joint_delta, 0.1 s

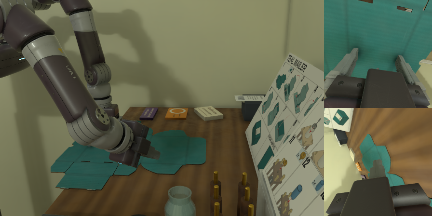R joints 17 85 -3 64 -103 -52 127, 630 -183 881, 41 68 -61, -23 -57 -79, 0. L joints -26 70 1 94 -1 14 -62, 435 7 820, 1 0 -100, -100 -1 -1, 94. Torso joints 805. Base. Camera 768 -846 1225, -16 94 -31, 99 15 -4

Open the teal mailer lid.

R497541477442477470598500 L501509502492510495489500
